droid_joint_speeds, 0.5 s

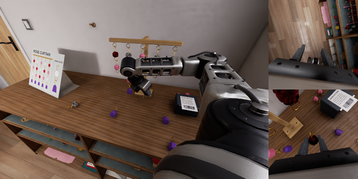R joints 85 75 -89 114 63 -111 -47, 367 -454 914, -8 -55 -83, -99 14 0, 31. L joints 66 67 -59 136 71 -93 -116, 377 241 930, 34 0 -94, 1 -100 0, 56. Torso joints 358. Base. Head -47 34. Camera 100 -65 1249, 56 -61 -56, -74 -68 0

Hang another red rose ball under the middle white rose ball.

[-0.05, -0.08, -0.33, 0.30, -1.21, 0.11, -0.59, 0.74, 0.00, 0.00, 0.00, 0.00, 0.00, 0.00, 0.00, 0.49, 0.001, 0.000, 0.000, 0.000, 0.00, 0.00]
